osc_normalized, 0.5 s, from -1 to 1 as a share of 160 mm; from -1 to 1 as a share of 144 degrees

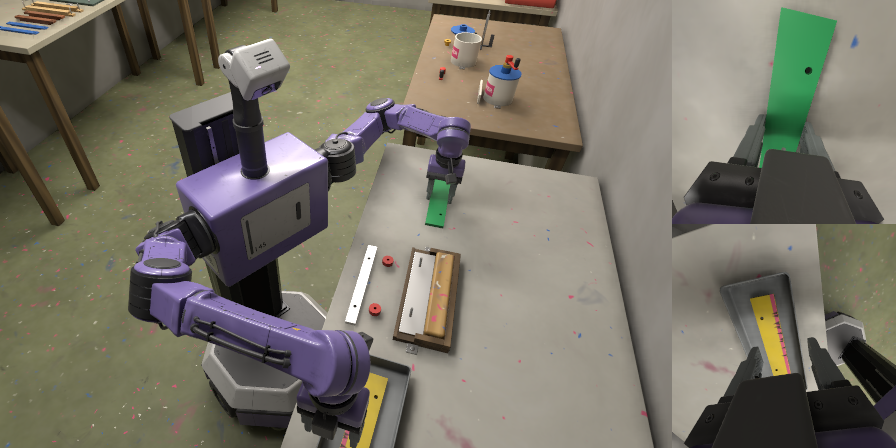R 610 -240 135, 0 0 -100, -87 -50 0, 64. L 283 453 13, 0 0 -100, 84 55 0, 49. Base. Camera 822 -431 871, -53 48 -70, 66 75 1

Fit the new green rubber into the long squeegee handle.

[0.000, 0.000, 0.000, 0.000, 0.000, 0.000, -0.37, 0.046, -0.088, 0.337, 0.000, 0.000, 0.000, 0.17, 0.000, 0.000, 0.000]
